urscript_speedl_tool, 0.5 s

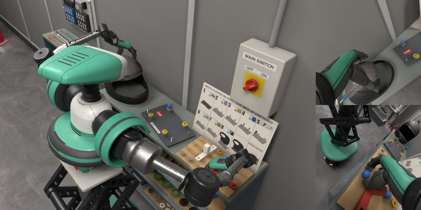R 258 1069 797, 0 100 0, -82 0 58, 35, tips 15 21 125, 24 72 125, 6 72 126, -10 40 66, -22 39 60. L -185 784 1400, -1 100 0, -86 -1 -51, 96, tips 15 12 123, 21 -106 124, 4 -106 125, -13 -107 122, -28 -104 102. Base. Camera 1095, 0 62 78, 100 0 0

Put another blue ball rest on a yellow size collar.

speedl(in_tool([0.000, 0.000, 0.001, 0.00, 0.00, 0.00]), a=5) # right
rq_move(195) # right
set_thumb([0.000, 0.015, 0.000]) # right
set_index([0.000, -0.012, 0.000]) # right
set_middle([0.000, -0.014, 0.000]) # right
set_ring([0.000, 0.000, 0.000]) # right
set_little([0.000, 0.000, 0.000]) # right
speedl(in_tool([0.000, 0.000, 0.000, 0.00, 0.00, 0.00]), a=5) # left
rq_move(0) # left
set_thumb([0.000, 0.000, 0.000]) # left
set_index([0.000, 0.000, 0.000]) # left
set_middle([0.000, 0.000, 0.000]) # left
set_ring([0.000, 0.000, 0.000]) # left
set_little([0.000, 0.000, 0.000]) # left
set_base([0.000, 0.000, 0.000])
